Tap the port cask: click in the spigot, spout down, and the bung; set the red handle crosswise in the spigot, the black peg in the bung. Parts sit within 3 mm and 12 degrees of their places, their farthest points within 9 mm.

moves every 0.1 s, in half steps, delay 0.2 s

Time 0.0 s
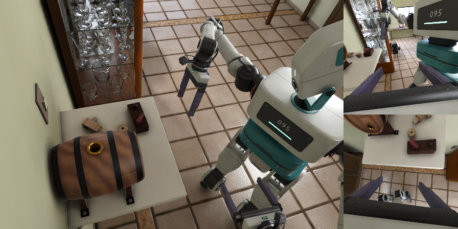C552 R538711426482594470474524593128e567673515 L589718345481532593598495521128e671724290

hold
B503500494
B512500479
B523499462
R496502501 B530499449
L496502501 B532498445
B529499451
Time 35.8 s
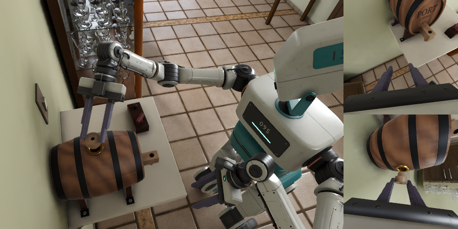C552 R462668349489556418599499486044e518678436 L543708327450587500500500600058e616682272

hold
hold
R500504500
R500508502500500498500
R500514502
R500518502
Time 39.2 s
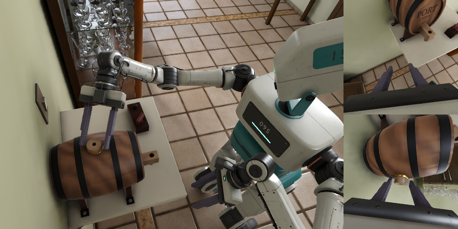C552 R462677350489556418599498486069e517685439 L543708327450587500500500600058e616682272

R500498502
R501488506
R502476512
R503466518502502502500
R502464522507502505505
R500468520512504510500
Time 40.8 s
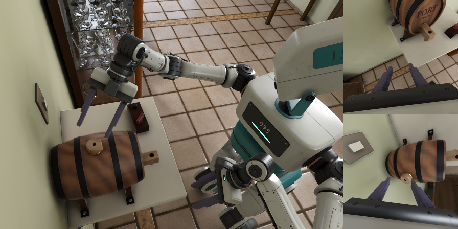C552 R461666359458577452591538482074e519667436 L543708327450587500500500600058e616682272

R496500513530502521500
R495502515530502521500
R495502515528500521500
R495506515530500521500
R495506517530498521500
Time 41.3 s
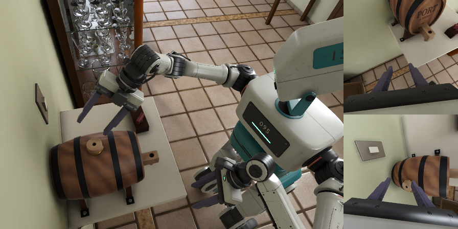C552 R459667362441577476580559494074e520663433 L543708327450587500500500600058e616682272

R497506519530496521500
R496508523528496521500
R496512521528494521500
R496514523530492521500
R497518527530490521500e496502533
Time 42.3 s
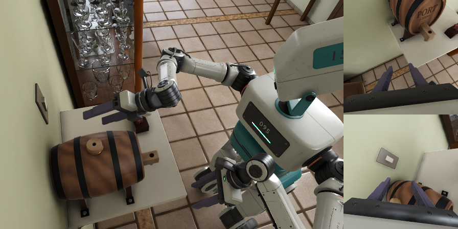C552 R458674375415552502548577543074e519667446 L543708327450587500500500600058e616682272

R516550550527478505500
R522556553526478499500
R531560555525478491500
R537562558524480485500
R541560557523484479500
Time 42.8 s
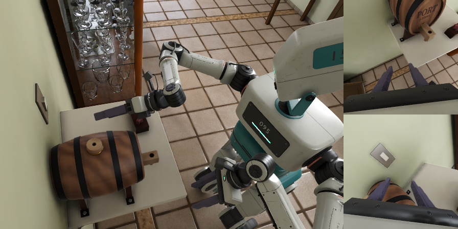C552 R463688389412548496532564570074e521673467 L543708327450587500500500600058e616682272

R543558555524486475500e522500551
R544554551523490471500
R545548546521492470500
R545542542520494468500
R544540540518496468500
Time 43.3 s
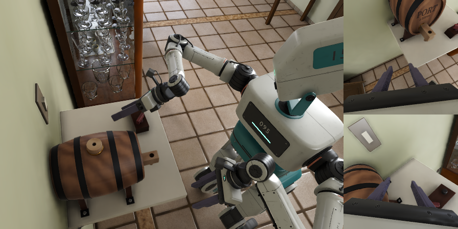C552 R474704404425566496532540586074e526675480 L543708327450587500500500600058e616682272

R544534537518498468500
R544532537518498466500
R541532533518500468500
R536532530517500472500
R527534523512500477500
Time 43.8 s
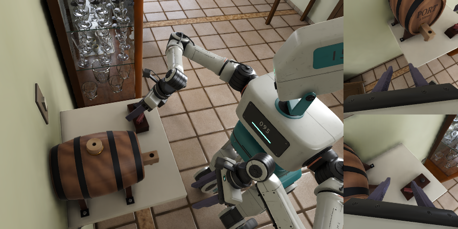C552 R487714414448585507537514592074e527675482 L543708327450587500500500600058e616682272

R516534517509500484500
R506530511504500491500
R501524504501500496500
R498514502
hold
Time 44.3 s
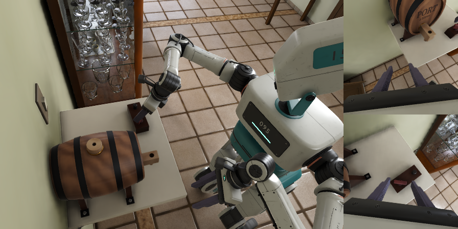C552 R492722419462591515537500593074e527677482 L543708327450587500500500600058e616682272

R500500500
hold
hold
R498504500
R496512499
R496518501
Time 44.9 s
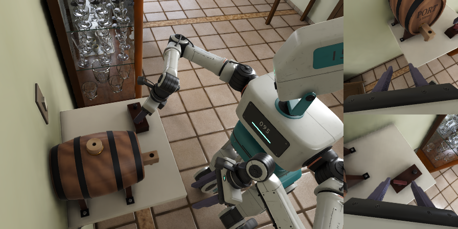C552 R491724419463591515537500593074e527677482 L543708327450587500500500600058e616682272

R494520501
R494520501
R496518501500500502500e503496506
R498514500e503494506
R498506500500500500460e500502500
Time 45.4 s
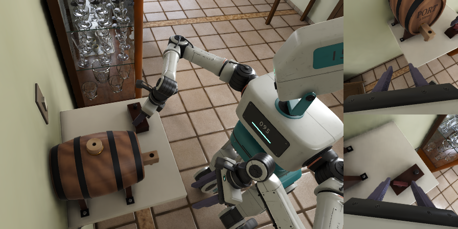C552 R490729420462591516537500593074e527678483 L543708327450587500500500600058e616682272

R498504500500500500460
R500504500500500500460
hold
R500500500500500500460
R500500500500500500460
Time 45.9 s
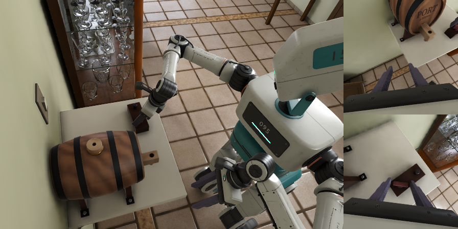C552 R490730420462591516538500593052e527679483 L543708327450587500500500600058e616682272

R500500500500500500490
R500500500500500500490
R500500500500500500490
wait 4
R500492500
R500482500
R500468498
R500458498
R501452496498498500500
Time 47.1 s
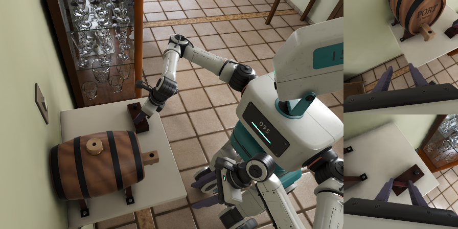C552 R490727420462591516538500593052e527677482 L543708327450587500500500600058e616682272

R500450492494494501500
R503454481488488502500
R506458468484484503500
R511462451482478503500
R512462437482472503500
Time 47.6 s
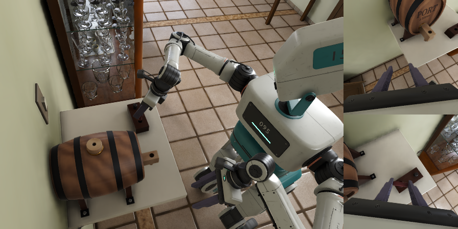C552 R491714415460591505530508595052e528674483 L543708327450587500500500600058e616682272

R518462423486468503500
R523462416491466504500e485480466
R525462408497466505500
R527464405503466504500
R528468403507466503500
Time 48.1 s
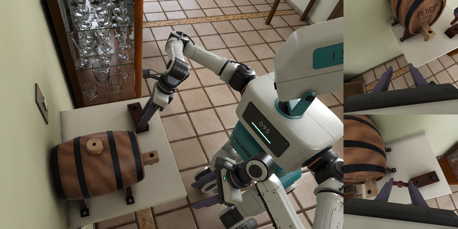C552 R496703394459590483500518598052e524670475 L543708327450587500500500600058e616682272

R529472405511468502500
R526480414515474503500
R522490425517478503500e496460417
R516496444515486503500e505458440
R510500466511492504500e506472458
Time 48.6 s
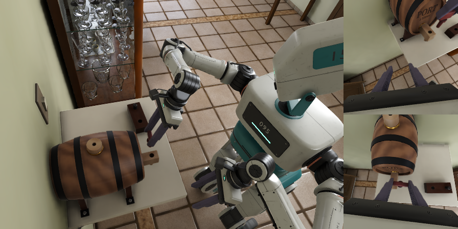C552 R504697370462591484473506596052e520661451 L543708327450587500500500600058e616682272

R503502485e504488477
hold
R500500500
hold
R500502500
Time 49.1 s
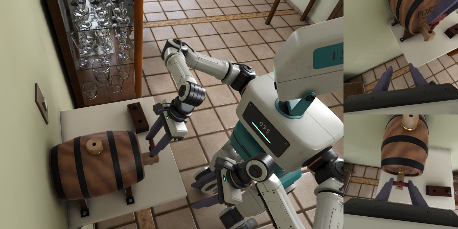C552 R505697365461591487469501595052e521657445 L543708327450587500500500600058e616682272

R500506500502500500500
R500510500
R500514500502500498500
R498520500
R498524500
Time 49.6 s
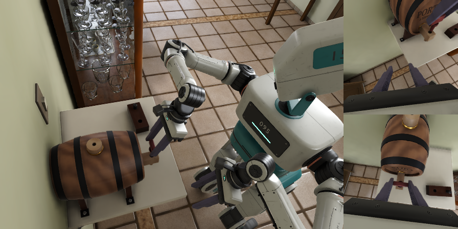C552 R505699365461591488469500595052e521658445 L543708327450587500500500600058e616682272

R500528500
R500530500
R500538500
R500542500
R500538500
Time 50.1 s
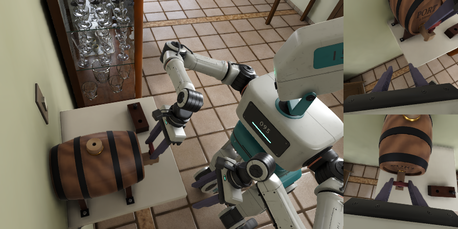C552 R505705365461591487470500595052e520661446 L543708327450587500500500600058e616682272

R500532500
R500526500
hold
hold
R500512500
R500506500502500498525
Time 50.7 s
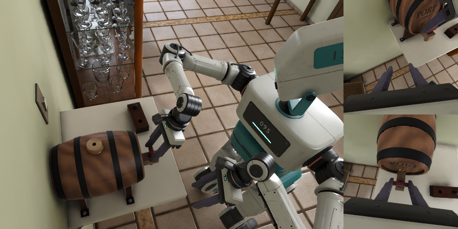C552 R505709365461591487470500595052e519663446 L543708327450587500500500600058e616682272

R500504500
hold
hold
hold
hold
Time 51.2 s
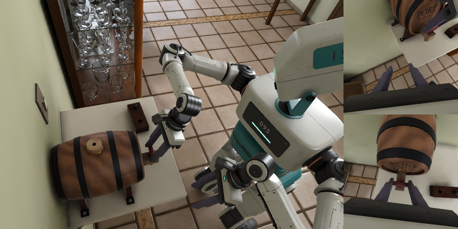C552 R505709365461591488470500595073e519663446 L543708327450587500500500600058e616682272

R502496502
R502486502
R505474503
R504462511498500500500
R503458524494500501466
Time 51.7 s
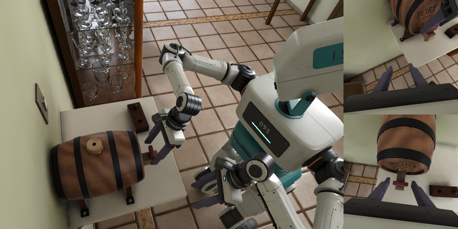C552 R505706365462592488470500595077e520662446 L543708327450587500500500600058e616682272

R496468545493504503500
R488482565493506505500
R478498586491510508500
R472514599492512510500
R473524603495514507500e528530603
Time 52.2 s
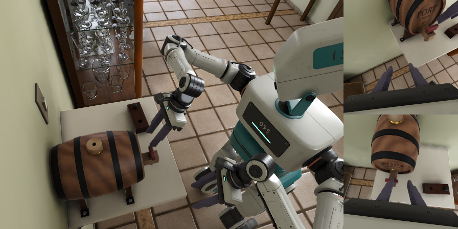C552 R503700380457589483474505596043e522663462 L543708327450587500500500600058e616682272

R473526603497516507500e536526595
R471528603500518508500e541528588
R471532603501520508500
R471536603503522507500
R471540603505524507500
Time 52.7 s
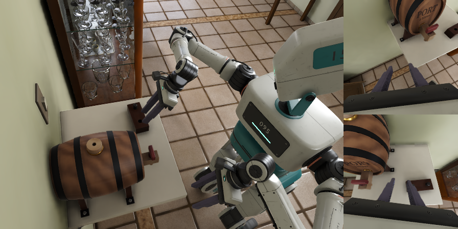C552 R495707408448584488489507599043e532671489 L543708327450587500500500600058e616682272

R472544599508526509500
R474546588507524507500
R477546570507520505500
R481546548507516505500
R485538527505510503500
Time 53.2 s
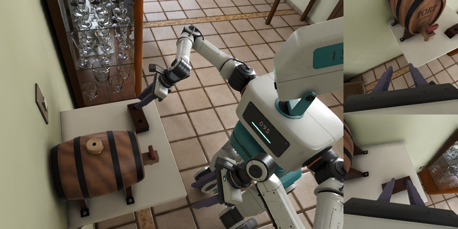C552 R487719433441581504510502599043e543679502 L543708327450587500500500600058e616682272

R490526512
R496514503
R500504500
hold
hold
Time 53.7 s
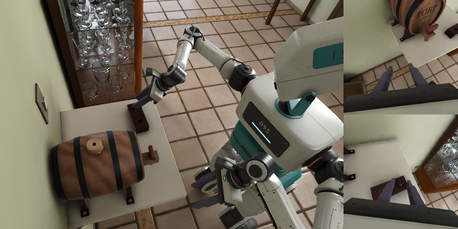C552 R485725437441580509514500599043e544680503 L543708327450587500500500600058e616682272

R498508500
R496516501
R494522501
R492522501
R494518501
R496512501500500500460
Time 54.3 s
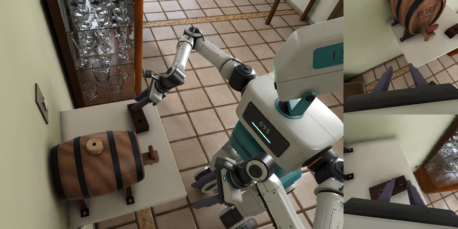C552 R484730437441580509514500599043e544681504 L543708327450587500500500600058e616682272

R496506501500500500460
R498504500500500500460
hold
hold
hold
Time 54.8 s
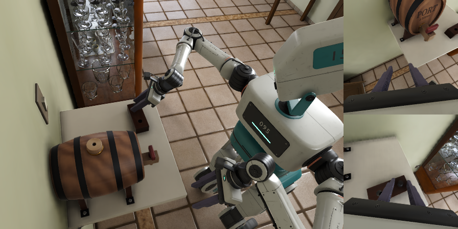C552 R483731437441580509514500599043e544681504 L543708327450587500500500600058e616682272

hold
hold
R500500500500500500479
hold
hold
R500492500
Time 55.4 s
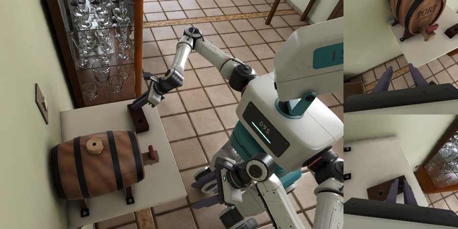C552 R483731437441580509514500599017e544681504 L543708327450587500500500600058e616682272

R500482500
R500470500
R499458496
R496448489500498500500
R492442477498494500500
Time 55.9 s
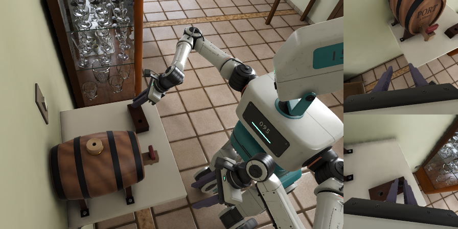C552 R483725437441580509514500599018e544680503 L543708327450587500500500600058e616682272

R486438460496488503500e479478477
R483434444496484503500
R479432433496482503500
R478432425496482503500
R477434421496482503500
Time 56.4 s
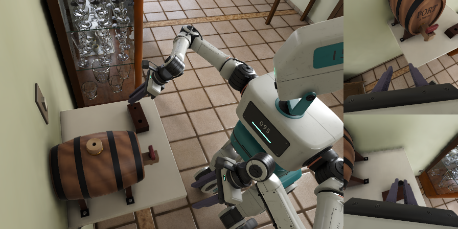C552 R479708425439579499503503600018e537675496 L543708327450587500500500600058e616682272

R478436419496482503500
R478436419496482503500
R478438419498482502500e472466440
R478438419500482502500e475462433
R478440417501484504500e479462431
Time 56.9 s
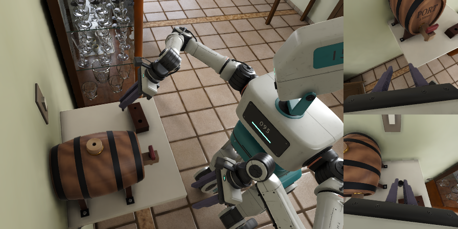C552 R473690403439579487486505599018e527666479 L543708327450587500500500600058e616682272

R478442417501484504500
R480442416500484502500
R480444414500484502500
R480446414501486504500
R480448414503486504500
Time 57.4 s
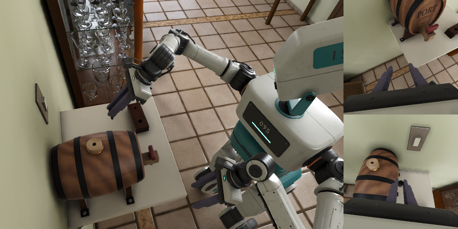C552 R468674379441578479470503595018e523656458 L543708327450587500500500600058e616682272

R479452412502484502500
R480462414502484500500
R479472423504486499500
R484484440502488502500
R490494457502490502500
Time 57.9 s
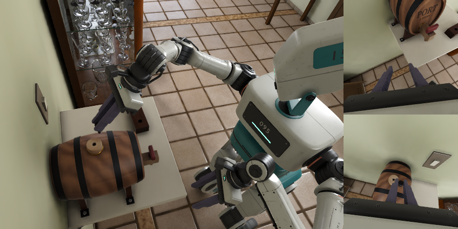C552 R462662356445580474457500590018e526648432 L543708327450587500500500600058e616682272

R492498481
R497498494
hold
hold
R500504500500500498500
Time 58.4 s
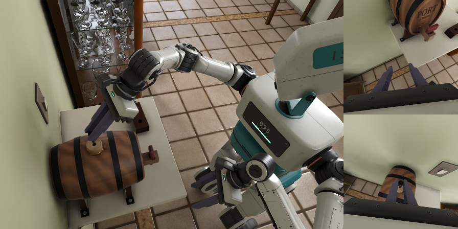C552 R461661350446580472453499588018e528647426 L543708327450587500500500600058e616682272

R500510500
R500514500500500498500
R498516502500500498500
R500522502
R500526500
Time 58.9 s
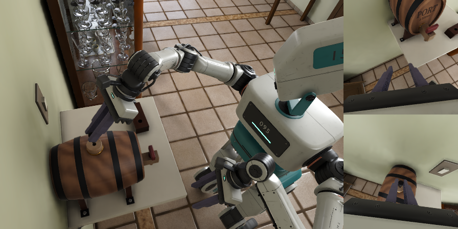C552 R461664350447580472453500588018e527648426 L543708327450587500500500600058e616682272

R498528500
R500530500502500498500
R500534500
R500534500
R500528500
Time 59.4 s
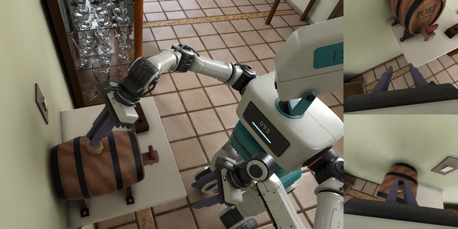C552 R461670350447580472453500588018e525651430 L543708327450587500500500600058e616682272

R500520500
R500522500
hold
hold
R500512500
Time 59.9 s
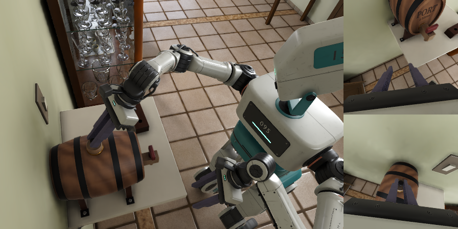C552 R461671350446579471453500588018e524652431 L543708327450587500500500600058e616682272

R500506500503500495525
R500504500
hold
hold
R500500500
hold
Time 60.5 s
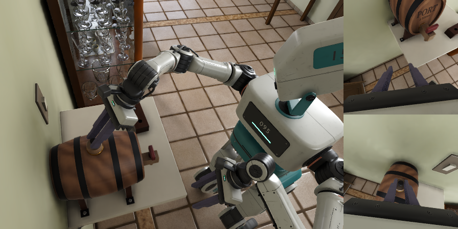C552 R461672350448581472453500588042e524652430 L543708327450587500500500600058e616682272

R500496500
R502490502
R507480503
R510466508
R511458514500500500528
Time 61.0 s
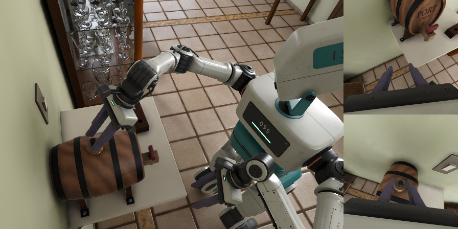C552 R461670351448581473453500588043e525651429 L543708327450587500500500600058e616682272

R508458529
R500460543
R493468558
R490474567
R489480569
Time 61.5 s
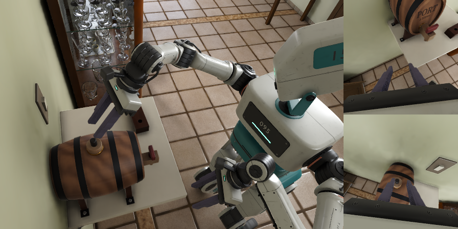C552 R463659358448581472453500588055e526646434 L543708327450587500500500600058e616682272

R490482563
R491486551
R493490536
R497494517
hold
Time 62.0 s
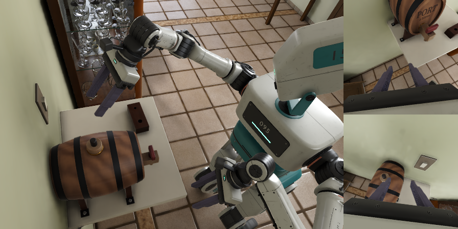C552 R460654375448581472453500588071e526646445 L543708327450587500500500600058e616682272

hold
hold
hold
hold
hold
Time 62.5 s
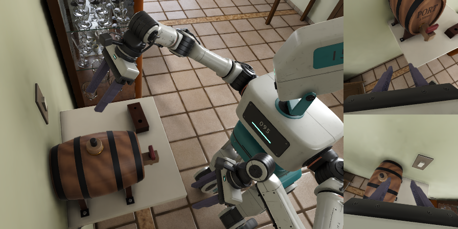C552 R460654376448581472453500588071e526646445 L543708327450587500500500600058e616682272

hold
hold
hold
hold
hold
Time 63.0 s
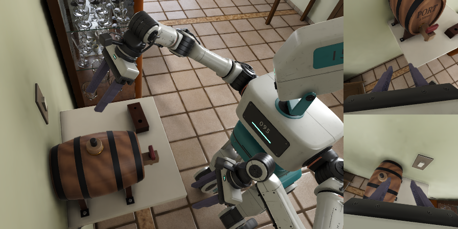C552 R460654376448581473453500588071e526646445 L543708327450587500500500600058e616682272

hold
hold
hold
hold
hold
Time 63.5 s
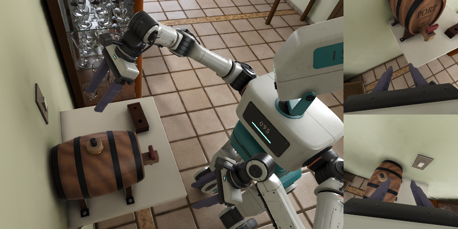C552 R460654376448581473453500588071e526646445 L543708327450587500500500600058e616682272

done
